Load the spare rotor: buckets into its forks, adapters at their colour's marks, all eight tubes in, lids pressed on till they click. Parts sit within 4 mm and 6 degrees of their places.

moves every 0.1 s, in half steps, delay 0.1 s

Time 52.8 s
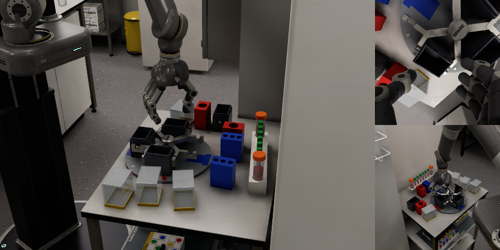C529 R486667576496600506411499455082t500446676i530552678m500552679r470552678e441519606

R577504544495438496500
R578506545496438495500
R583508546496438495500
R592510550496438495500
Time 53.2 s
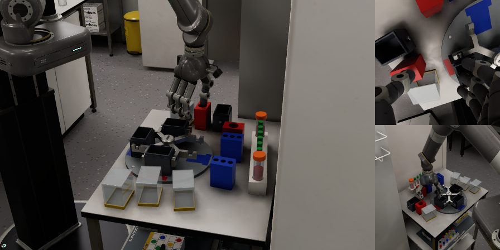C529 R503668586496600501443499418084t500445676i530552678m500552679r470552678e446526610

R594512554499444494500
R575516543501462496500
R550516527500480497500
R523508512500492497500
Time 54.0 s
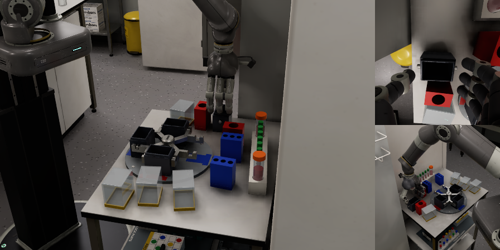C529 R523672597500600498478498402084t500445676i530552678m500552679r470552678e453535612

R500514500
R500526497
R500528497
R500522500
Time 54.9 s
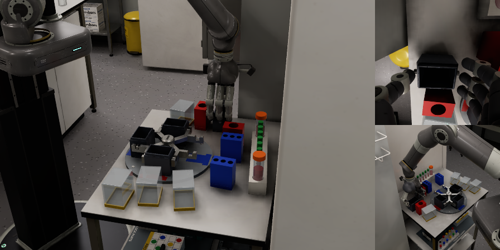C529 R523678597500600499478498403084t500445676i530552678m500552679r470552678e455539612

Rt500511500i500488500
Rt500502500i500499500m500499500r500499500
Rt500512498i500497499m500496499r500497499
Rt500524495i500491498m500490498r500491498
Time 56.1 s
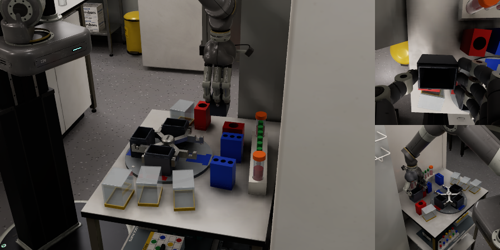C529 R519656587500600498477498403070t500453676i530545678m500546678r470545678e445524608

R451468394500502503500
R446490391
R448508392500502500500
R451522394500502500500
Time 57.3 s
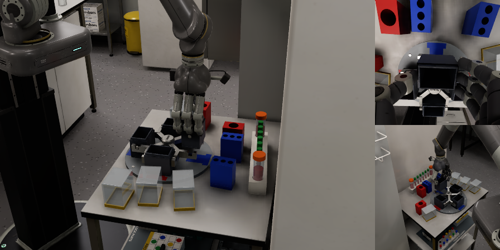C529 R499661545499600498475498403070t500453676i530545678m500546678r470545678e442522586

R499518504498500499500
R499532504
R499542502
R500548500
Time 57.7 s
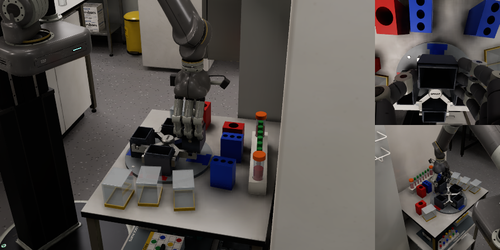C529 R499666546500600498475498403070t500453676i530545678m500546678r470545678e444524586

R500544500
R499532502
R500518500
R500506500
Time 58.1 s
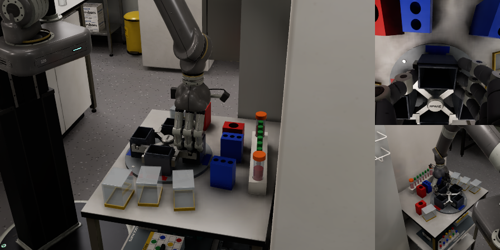C529 R499675546499600498475498403070t500453676i530545678m500546678r470545678e448529584

hold
hold
R500498500500500500500
hold
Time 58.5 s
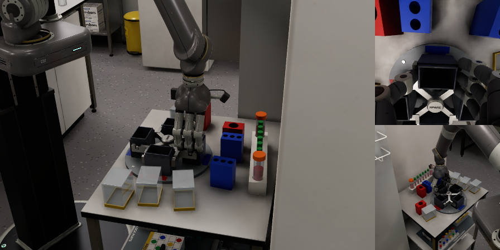C529 R499676546499600497475497403070t500453676i530545678m500546678r470545678e449530585

hold
hold
R500500500t500519497i500490499m500489499r500490499
R500502500t500503500i500498500m500498500r500498500
R500500500t500499500i500501500m500501500r500501500
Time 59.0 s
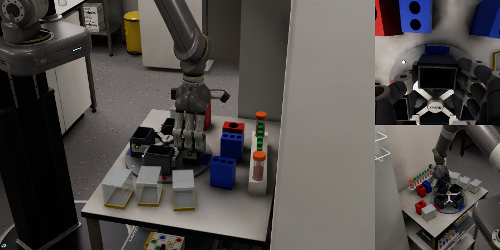C529 R499676546499600497475497403070t500452676i530545678m500546678r470545678e449530584

Rt500498500i500503500m500503500r500503500
R498494499t500497500i500504500m500504500r500504500
R498488499t500495500i500506500m500506500r500507500
R500480500t500495500m500504500r500505500
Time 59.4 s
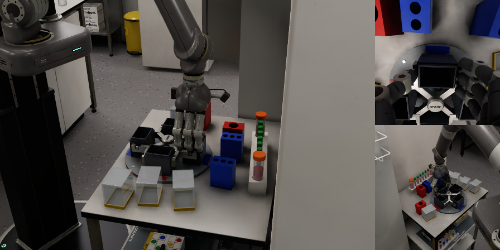C529 R499675546499600497475497403077t500449676i530549678m500549678r470548678e449530585

R500476500
R500476500t500498500
R500480500
hold
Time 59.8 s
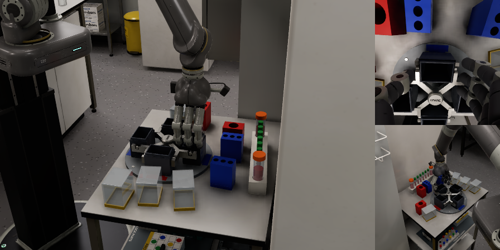C529 R499669546499600497475497403084t500445676i530552678m500552678r470552678e446526586

R500498500
hold
hold
R513488479500502500500t500504500i500496500m500496500r500496500
R528480459500504500500t500512500i500488500m500488500r500488500
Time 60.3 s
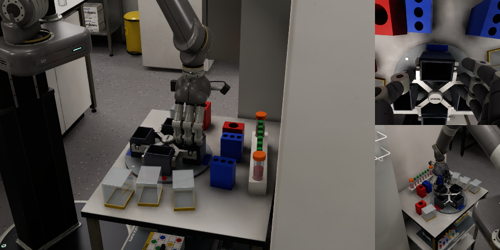C529 R500669546499600497475497403083t500445676i530552678m500552678r470552678e446526585

R543486432503506500500t500512500i500488500r500488500
R555494412503508500500t500512500i500488500m500488500r500488500
R561502403503510500500t500502500i500499500m500498500r500499500
R558510408501510498500t500512498i500494499m500493499r500494499
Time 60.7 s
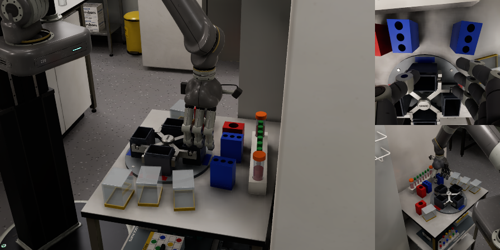C529 R508666532499600499471498404061t500456676i530541678m500541678r470540678e449533578

R544516430501508498500t500505500i500496500m500496500r500496500
R528516456t500511498i500494499m500494499r500494500
R514510478500502497500t500500501i500498501m500499500r500499501
hold
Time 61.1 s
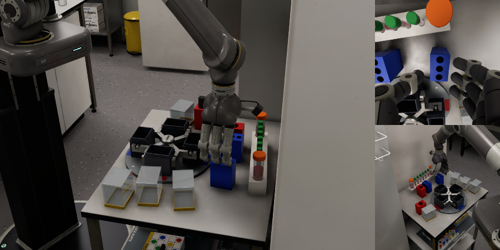C529 R519669516499600500465500406046t500465675i530535678m500535678r470535678e455547568

Rt500497501
hold
R500502500
R500514500500498500500
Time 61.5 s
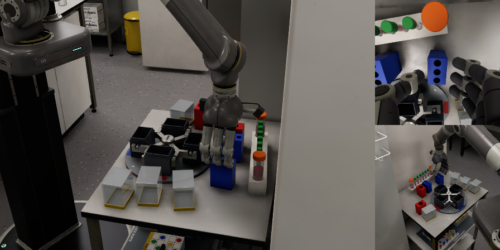C529 R519669516500600500465500406049t500463676i530535679m500535678r470536678e455547568

R500524500
R500526500
R500522500
R500512500
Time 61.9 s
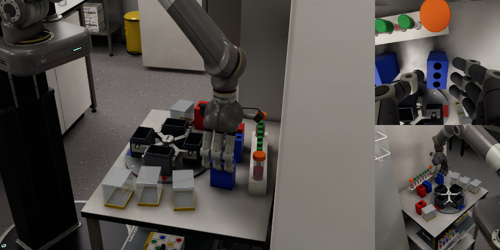C529 R519674516500600500466500406049t500463676i530535679m500535678r470536678e456550567

hold
hold
hold
R500500500t500509500i500491500m500492500r500491500
R500502500t500512500i500487500m500488500r500488500
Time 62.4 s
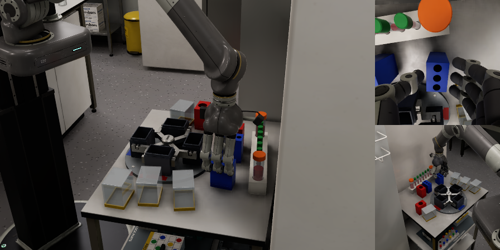C529 R519675516500600500466500406049t500463676i530535679m500535678r470535678e456550567

Rt500512500m500488500r500488500
Rt500502499i500499499m500501500r500500499
Rt500510496i500497497m500498498r500497498
R499502502500498500500t500518493i500492496m500494497r500493497
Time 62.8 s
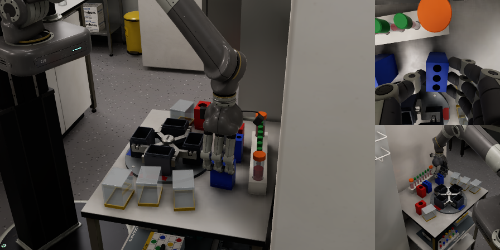C529 R519675516500600500466500406037t500469676i530529678m500529678r470529678e456550567

Rt500521493i500489497m500490497r500490497
Rt500520493i500488497m500489497r500488497
R501496498
R500482500500502500500
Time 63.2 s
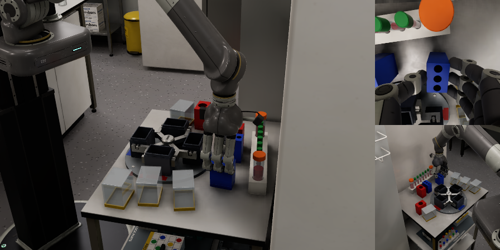C529 R519675516500600500466500406035t500470675i530528678m500529678r470529678e456550567

R498464503500506500500i500488497
R492444514500526500500
R485434524500550500500
R482438531500558500500
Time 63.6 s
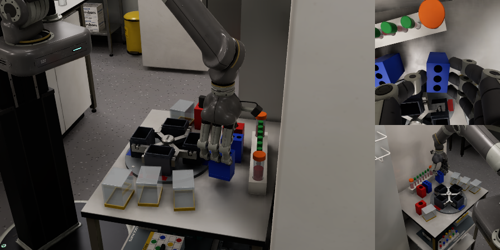C529 R518666518500600500453500412035t500470675i530528678m500529678r470529678e454545570

R477450535499560502500
R476462537500560503500
R477468538502558501500
R474472538500558500500
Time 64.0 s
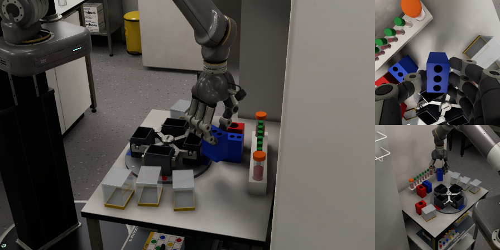C529 R513656526500600500418500442035t500470675i530528678m500529678r470529678e451535581

R473474540499558502500
R472478544500558503500
R470482547500560503500
R466488552502560501500
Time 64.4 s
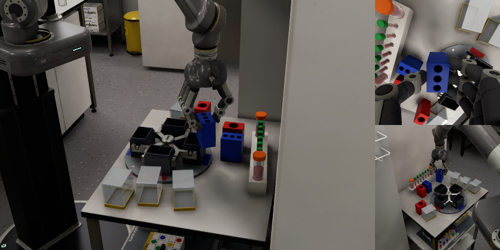C529 R507651535500600500401500485035t500470675i530528678m500529678r470529678e449528592

R465496554502556501500
R472512541500542503500
R483522527499524502500
R491518513500510500500
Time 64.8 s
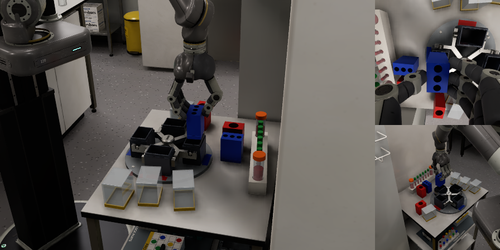C529 R500652546499600500403499523035t500470675i530528678m500529678r470529678e446525604

R496504502502502501500
R500498500
hold
hold
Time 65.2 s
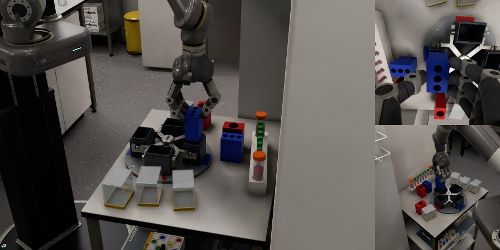C529 R500653546499600501403499524035t500470675i530528678m500529678r470529678e446525604

hold
R498510499500502500500
R500526500
R500542500
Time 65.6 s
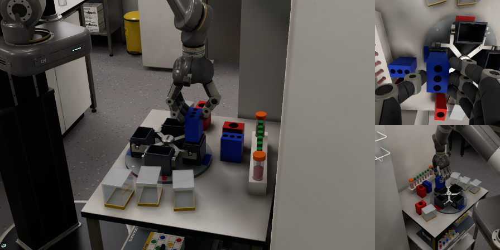C529 R500656546499600501403498525035t500470675i530528678m500529678r470529678e448527603

R500552500
R500558500
R499556502
R499542502
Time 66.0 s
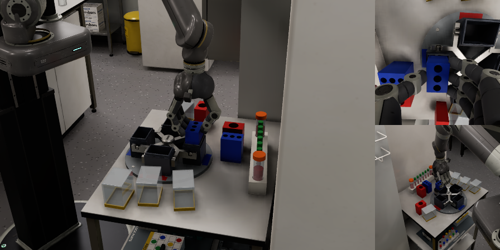C529 R500667546498600501403498525035t500470675i530528678m500529678r470529678e452532602

R498524499
hold
R500500500
hold
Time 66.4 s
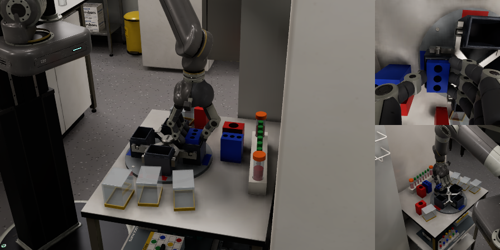C529 R499672546499600501403498525035t500470675i530528678m500529678r470529678e454535601

hold
R500502500t500515496i500491498m500491498r500491498
Rt500505498i500497499m500497499r500497499
Rt500499500i500501500m500501500r500501500
R500500500t500498500i500502500m500502500r500502500
R500494500t500497500i500503500m500503500r500503500
R500488500t500496500i500504500m500504500r500504500
R507476500t500487500i500512500m500512500r500511500
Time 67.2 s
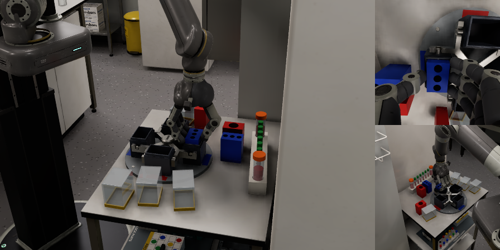C529 R500671546499600501403498525041t500467675i530531678m500531678r470532678e454535601

R519466501t500485500i500514500m500514500r500514500
R555466503
R591474505498500499500
R607496507i500503500
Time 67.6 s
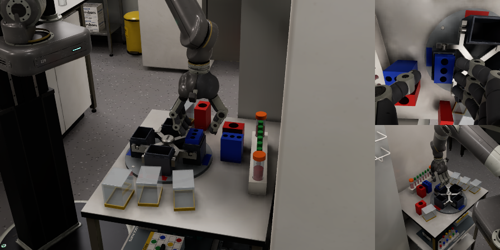C529 R506665547499600501403499525065t500455676i530543678m500544678r470544678e453534602

R601512508
R571526505500500497500
R539534501
R516524499
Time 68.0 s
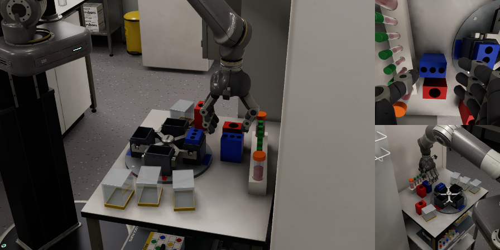C529 R526666548499600500403499525070t500452675i530546678m500546678r470546678e461547602

hold
hold
hold
hold
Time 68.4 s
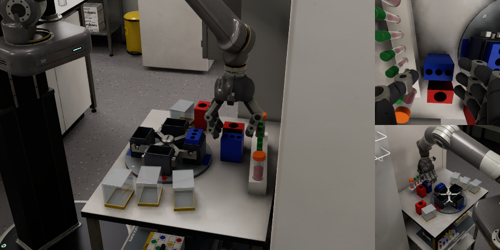C529 R528670548500600500403500525070t500452675i530546678m500546678r470546678e462550601

R498512499
R496524499
R498528499
R500522500
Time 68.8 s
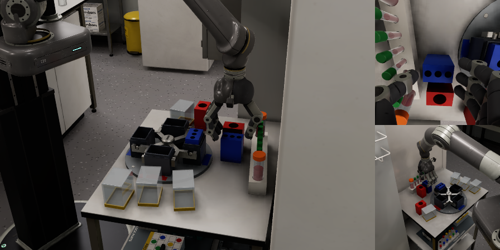C529 R528672548500600500403500525070t500452675i530546678m500546678r470546678e462551601

R500510500
R498502499
hold
hold
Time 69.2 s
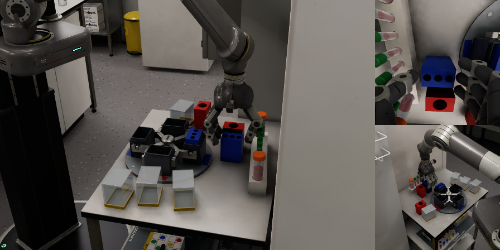C529 R528675548500600500403500525070t500452675i530546678m500546678r470546678e463553600

R500502500t500504500i500496500m500496500r500496500
Rt500502500i500499500m500500501r500499500
Rt500504500i500498500m500498500r500498500
R500500500i500497500m500497500r500497500
Rt500505500i500495500m500495500r500495500
Rt500505500i500495500m500495500r500495500
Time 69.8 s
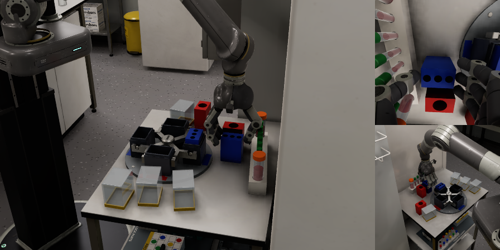C529 R528675548500600500403500525065t500455675i530544678m500544678r470544678e463553600

Ri500495500m500499500r500495500
Rt500501500i500499500m500499500r500499500
Rt500504499i500498499m500497499r500498499
R500492500t500508499i500497499m500494499r500497499
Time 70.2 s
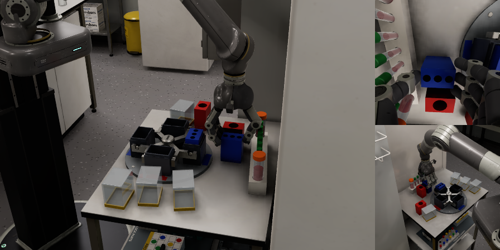C529 R528675548500600500403500525060t500458676i530539678m500542678r470538678e463553600

R499478502500498500500t500510498i500496499m500493499r500496499
R494436501500486500500
R486396502500470500500t500510499i500496500m500490499r500496500
R469382502500456500500m500489499r500496500
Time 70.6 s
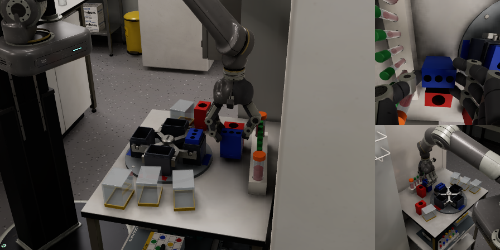C529 R527666548500600500402500517058t500461675i530535677m500542678r470536677e459544601

R451392506502444501500i500497500m500488499
R434412509500440503500t500510498i500497500m500486498r500497500
R417434511500438503500i500498500m500488498r500498500
R408458514500438503500t500508498m500489498r500499500
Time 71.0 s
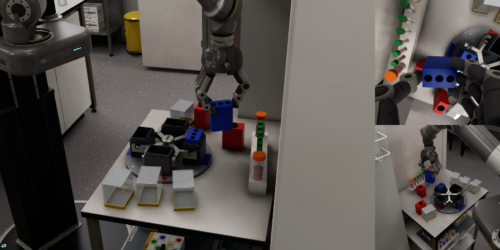C529 R517646549500600500402500481057t500462676i530532677m500543679r470533677e449528601

R402476512499438502500t500507499i500501500m500490499r500501500
R399492512499438502500t500505499i500502500
R398506514500438503500t500504499m500491498r500502500
R396518513500438503500i500502500
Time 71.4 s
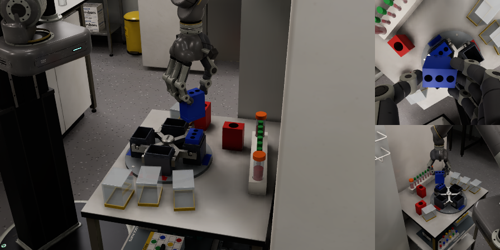C529 R496640552501600499422500438058t500462676i530532677m500543679r470533678e432512599

R393526513500438503500m500490498r500501500
R391536514500442503500t500507499i500499500m500487498r500499500
R395542515499450502500t500509498
R420540511499468502500i500498500m500487498
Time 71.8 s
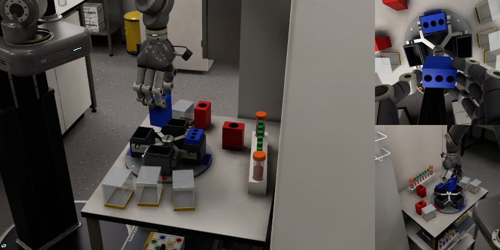C529 R469648555500600499464499407058t500461676i530533677m500542678r470533677e417502594

R450532508500484503500
R476518505502494501500m500490499
R493504500
Rt500507499i500501500
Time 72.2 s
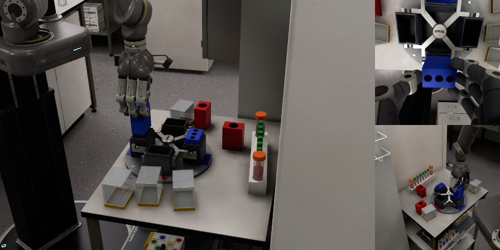C529 R460653557500600499475499403058t500462675i530531677m500543679r470533677e417502592

Rt500506499
R502500501r500501500
R502510501499500502500
R502524501
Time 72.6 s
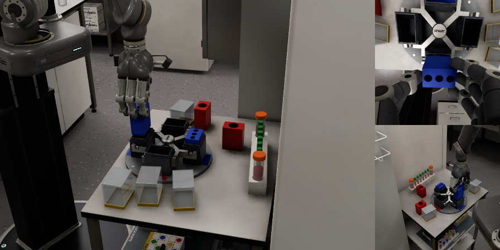C529 R460653557500600499475499403058t500462676i530532677m500543679r470533678e417502592

R502540501m500488498
R500550500
R498556499
R499554502
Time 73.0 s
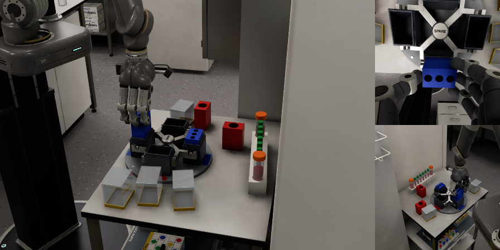C529 R460662557499600498475498403058t500462676i530532677m500543679r470534678e424507590

R499540502
R498522499
R498508499
R500502500
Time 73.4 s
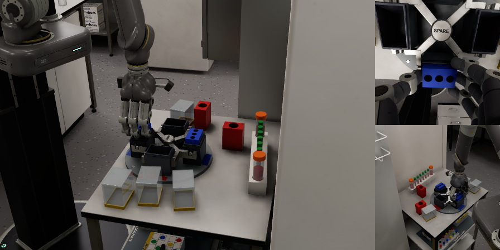C529 R460671557499600498475498403058t500461676i530532677m500543679r470534678e431512586

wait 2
R500500500t500505499m500491499r500499500
R500502500t500502500m500497500r500499500
R500500500t500499500i500501500m500501500r500501500
R500496500t500498500i500503500m500502500r500503500
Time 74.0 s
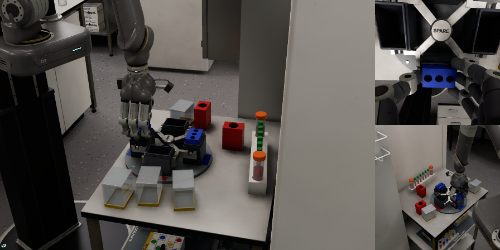C529 R460672557499600498475498403058t500461676i530532677m500543679r470533678e431512586

R500486500t500497500i500504500m500503500r500505500
R500472500t500496500i500505500m500504500r500505500
R498470499t500492500i500511500m500507499r500512500
R497478500m500504499r500510500
